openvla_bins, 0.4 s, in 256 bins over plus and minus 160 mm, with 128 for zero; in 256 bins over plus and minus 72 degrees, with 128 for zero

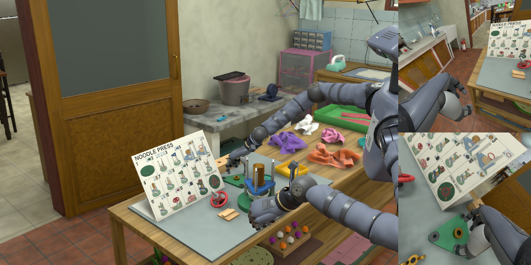R 176 187 1991, 3 93 37, -96 -8 28, 39, tips 15 10 124, 15 84 126, 6 43 74, -10 41 66, -22 39 60. L 192 273 1301, 7 68 73, 100 0 -10, 15, tips 15 -26 124, 15 -68 125, 7 -43 74, -10 -40 66, -22 -39 59. Base. Camera 978, -3 -93 -37

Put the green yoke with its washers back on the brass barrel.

128 135 131 129 123 129 82 128 134 128 128 122 128 128 128 128 128 128 128 128 128 128 128 128 128 128 128 128 41 128 128 128 128 128 128 128 128 128 128 128 128 128 128 128 128 128 128
